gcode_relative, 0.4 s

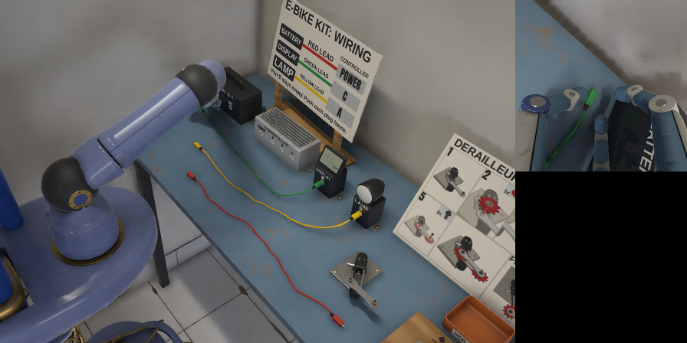R 617 391 890, 22 64 -73, 95 3 32, 41, tips 0 -29 146, 24 14 147, -25 14 147. Base. Camera -111 -826 1882, 46 57 -68, 79 -62 1

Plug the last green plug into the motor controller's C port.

G91 G1 X6.1 Y6.0 Z-22.3 A0.1 B-0.1 C0.6 S27.1
M100 (thumb) 0.0 3.8 0.0
M100 (index) -3.1 -1.6 0.0
M100 (middle) 3.1 -1.2 0.0
